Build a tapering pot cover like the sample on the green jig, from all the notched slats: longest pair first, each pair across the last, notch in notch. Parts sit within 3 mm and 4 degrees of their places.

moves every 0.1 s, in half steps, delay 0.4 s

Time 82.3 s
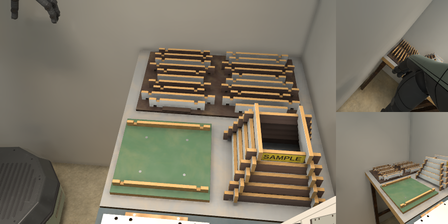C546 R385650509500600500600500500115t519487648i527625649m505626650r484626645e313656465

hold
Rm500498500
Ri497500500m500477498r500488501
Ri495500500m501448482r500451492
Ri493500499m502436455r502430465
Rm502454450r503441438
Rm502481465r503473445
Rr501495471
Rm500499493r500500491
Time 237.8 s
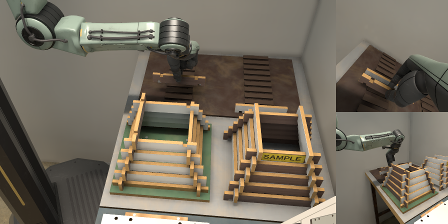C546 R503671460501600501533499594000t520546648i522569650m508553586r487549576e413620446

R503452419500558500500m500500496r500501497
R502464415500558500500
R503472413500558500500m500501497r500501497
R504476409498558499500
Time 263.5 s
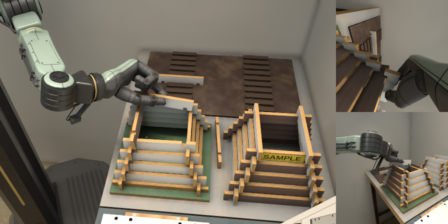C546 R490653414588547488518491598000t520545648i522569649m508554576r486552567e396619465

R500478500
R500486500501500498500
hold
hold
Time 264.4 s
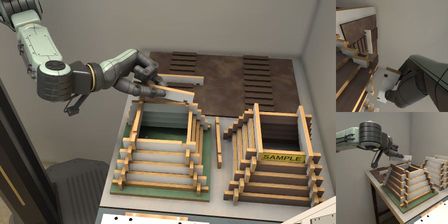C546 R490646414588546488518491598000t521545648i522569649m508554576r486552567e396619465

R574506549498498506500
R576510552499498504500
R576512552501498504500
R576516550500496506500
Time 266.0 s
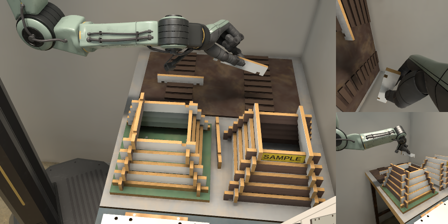C546 R550654453578562489514499599000t520545648i522569649m508555576r486552567e422619445

R550562533498498506500
R534570524
R515562511499500502500
R503548503
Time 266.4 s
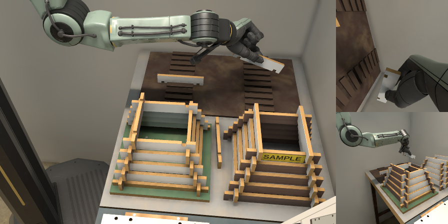C546 R565663464574566490513501599000t520545648i522569649m508555576r486552567e439615445

R497526501
hold
hold
hold
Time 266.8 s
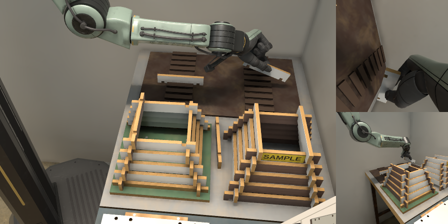C546 R572677468573568489512503599000t520545648i522569649m508555576r486552567e447612446

R503508499506502500500
R503514499513506500500
R501518498510506501500
R498520499508504501500
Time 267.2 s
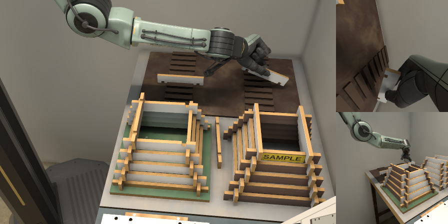C546 R572679468573568489512503599000t520545648i522569649m508555576r486552567e447612446

R496518501
R491518501
R487518500
R487518500
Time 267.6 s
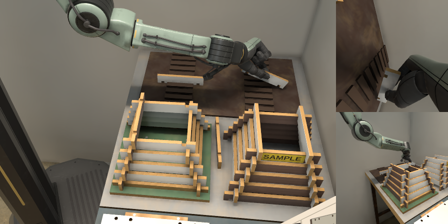C546 R572683468572569492516495599000t520545648i522569649m508555576r486552567e449611445

R489516501
R491514501
R493514502
R495512503
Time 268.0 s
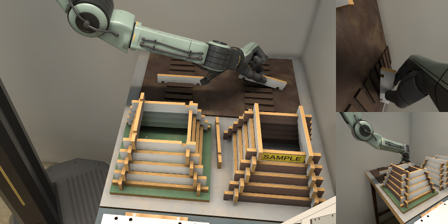C546 R570687468572569492516494599000t520545648i522568649m508555576r486552567e448611445

R496510501
R496510501
R498506499
hold
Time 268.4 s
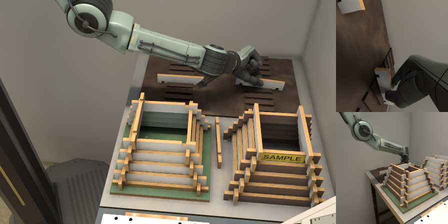C546 R568689469572569492516494599000t520545648i522568649m508555576r486552567e448611446

hold
hold
Rt500504499i500496499
Rt500499500i500499500
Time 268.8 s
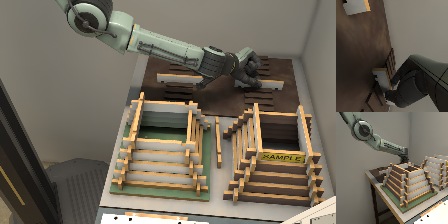C546 R567691469572569492516494599000t520545648i522568649m508555576r486552567e448611446

Ri500501500
hold
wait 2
R500476500i500499500
R498452499499502502500
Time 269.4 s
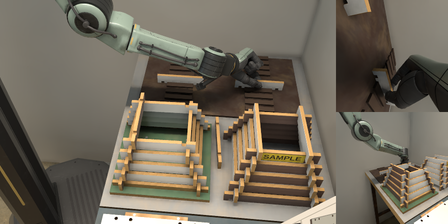C546 R567691469572569492516494599000t519543648i522570650m508555576r486552567e448611446

R494442494500510506500t500501500
R490442486503518509500t500499500m500501504r500498505
R489440482505520512500t500498500i500501500m500498508r500499506
R481446469505526516500m500496507r500499506
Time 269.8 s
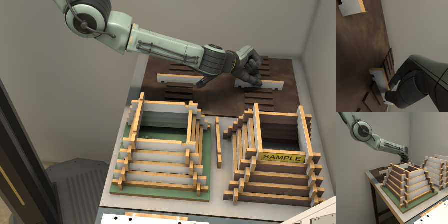C546 R567686468572569491517495598000t520544648i522569650m508555576r486552567e445613446

R470454455507532519500i500502501m500499507r501499506
R465460445510536520500r501499505
R458466434513544523500m500501504r500498505
R454474428517548526500t500499501m500500503r500499503
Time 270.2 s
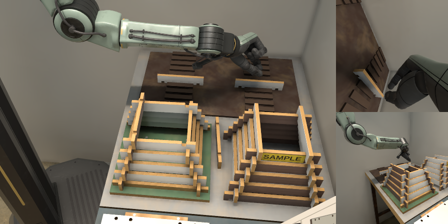C546 R564673463562576483533494594000t519542648i522570650m508552583r486550573e437616446

R455478425519550525500
R455482425522550524500
R455484425525550521500
R456486423525550519500
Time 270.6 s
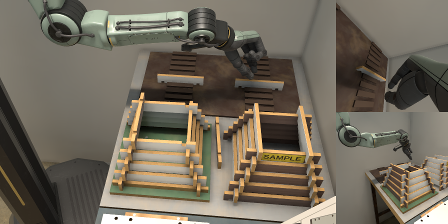C546 R554666449541588475562494578001t519542648i522571651m508553588r486548579e430618445

R454488420529550516500
R453490418530550512500
R448494414529548509500
R450508413529546507500
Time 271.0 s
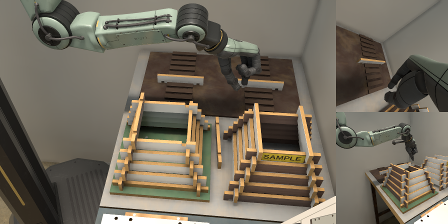C546 R543662432517597482588493548002t519541649i522571651m508553589r487548580e425619443

R459534418528544505500
R470560431525540502500
R487574456519530500500
R501572477511520499500
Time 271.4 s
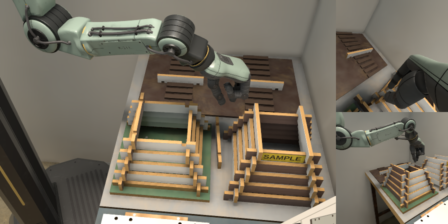C546 R531661414507600501599493511002t519541649i522571651m508553589r487548580e421619440

R507560492
R506548500500502500500
R508538502
R506530500
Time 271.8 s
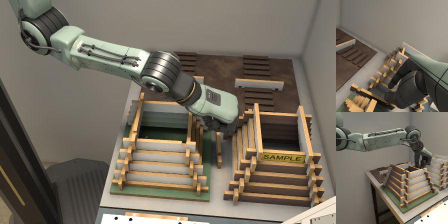C546 R528676403508599515599494486002t519541649i522571651m508553589r487548580e419619439

hold
hold
R499500502
hold
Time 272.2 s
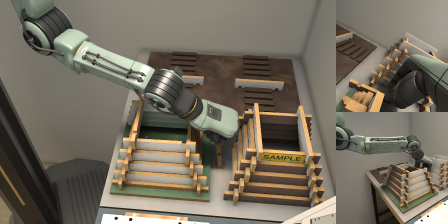C546 R529684403508599515599494485002t519541649i522571651m508553589r487548580e421619438

hold
hold
R502504501
R501508503
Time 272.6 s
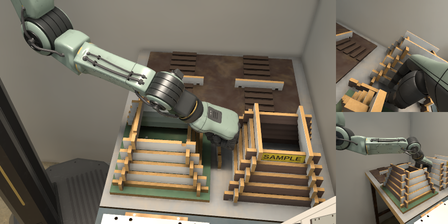C546 R529685403508599515599494485002t519541649i522571651m508553589r487548580e421619438

R501508504
R501508504
R501510504
R501510504
R501508503
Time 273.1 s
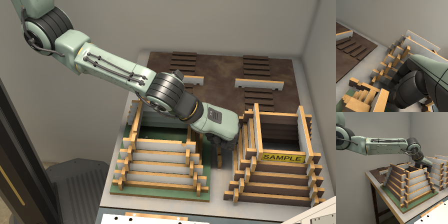C546 R530686404508599515599494485002t519541649i522571651m508553589r487548580e421619438

R501508503
R499508504
R499510504
R501510504
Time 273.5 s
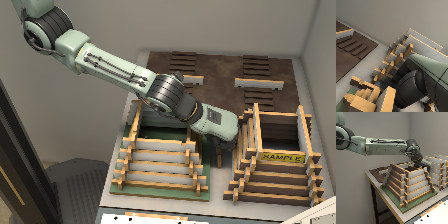C546 R530688404508599515599494485002t519541649i522571651m508553589r487548580e421619438

R501508504
R501508504
R499508504
R499506502
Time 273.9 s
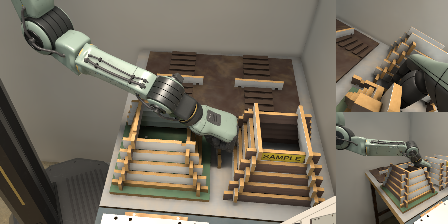C546 R530691405508599515599494485002t519541649i522571651m508553589r487548580e422619438

hold
hold
Rt500502500i500498500
Rt500506500i500494500
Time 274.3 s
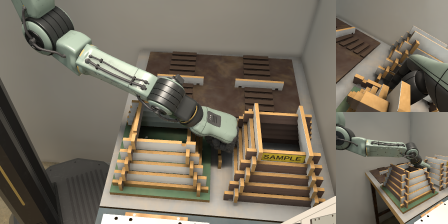C546 R530692406508599515599494485002t519541649i522571651m508553589r487548580e422619438

Rt500506500i500494500
Rt500502500i500494500
R500500500t501505498i501494498r500500499
Rt501509496i502491496m500500497r500500497
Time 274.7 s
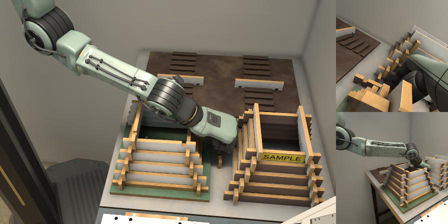C546 R530692406508599515599494485000t519543649i522569651m508553589r487548580e422619438

Rt501513495i502490495m500500496r500500496
Rt501512496
Rm500500496r500500497
Rm500500496r500500497
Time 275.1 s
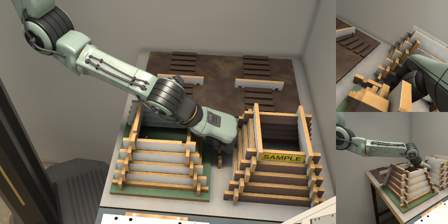C546 R530692406508599515599494485000t519544649i522567651m508553589r487548579e422619438

Rm500500496r500500497
Rm500500496r500501497
R499492497m500500496r500501497
R498482493
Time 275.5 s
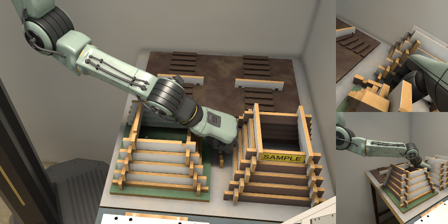C546 R530692406508599515599494485000t519545648i522568650m508553583r487549574e422619438

R497476491m500501497r500501497
R497476491
R496478492
R496476492t502510497m500500499r500502499
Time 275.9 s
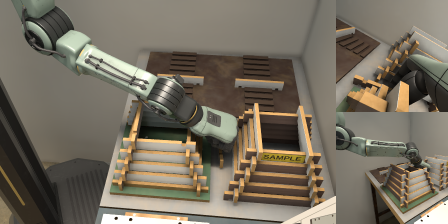C546 R530690405508599515599494485000t519545648i522568650m508553578r487549571e421619438

R490466491
R485454487
R478440482500502500500
R475430481
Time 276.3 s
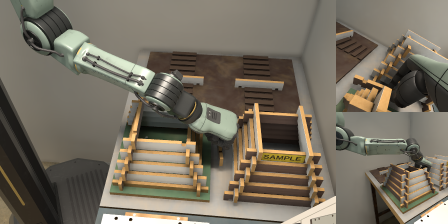C546 R529685403508599515599494485000t519545648i522568650m508554576r487551568e420619438

R473426481501502503500
R473424479501504504500
R473424479501504504500
R471426480501504504500
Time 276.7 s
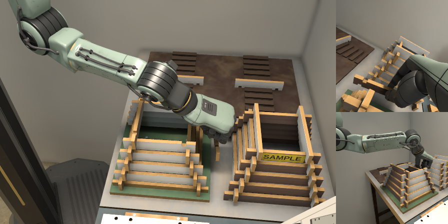C546 R524672400509599514598493484000t519545648i522567650m508554576r487552568e417620439

R459440485501504504500
R444456490
R442480496501502503500
R453500502
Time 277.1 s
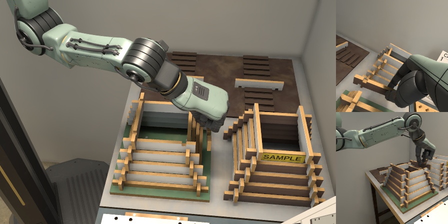C546 R519657396508599514598495481000t519545648i522567650m508554576r487552568e416620439

R472506503499500502500
hold
hold
R501510498503500503500
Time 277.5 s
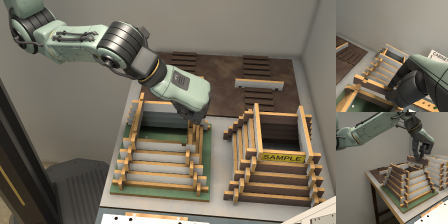C546 R506650394507599514598496479000t519545648i522567650m508554576r487552568e411620442

R500518500508502502500
R500518500
R500518500502502501500
R500518500
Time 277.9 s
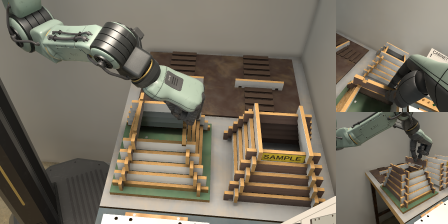C546 R505651394505599514598498479000t519545648i522567650m508554576r487552568e410620443

R500518500
R500518500
R498518499
hold
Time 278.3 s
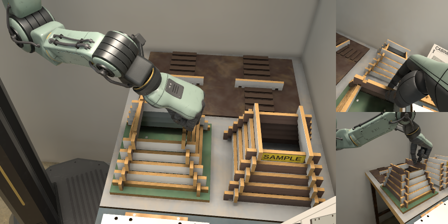C546 R505655394505598517597499477000t519545648i522567650m508554576r487552568e410620443

hold
R500504500
hold
hold
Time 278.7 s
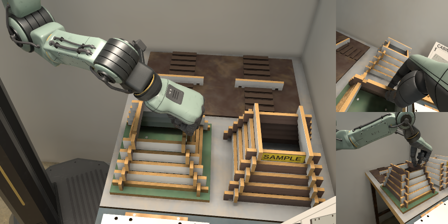C546 R505658394505598517597499477000t520545648i522567650m508554576r487552568e410620443

R502504501
R504504499
R507504498
R507504498
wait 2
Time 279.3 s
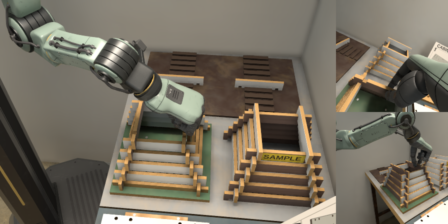C546 R505658394505598517597499477000t520544648i522567650m508554576r487552568e410620443

hold
Rt501506499i500495499
R502502501t500499500i500499500
Ri500501500
hold
R500500500t500500499i500501500
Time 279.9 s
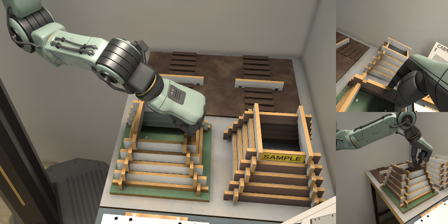C546 R506658394505598517597499477000t519544649i522567650m508554576r487552568e411620443

R500496500i500501500
R502476501500498500500i500501500
R508454509498494499500
R531448535493484502500
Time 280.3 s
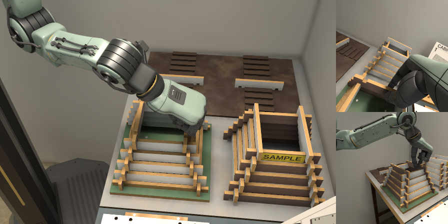C546 R506658394505598517597499477000t519542649i522568650m508554576r487552568e411620443

R559454565487472502500i499501500m500499505r500498504
R575478587482460503500t500499501i499502500r500497507
R582500596481454500500m500499509r500497508
R584514599478450497500r500499506
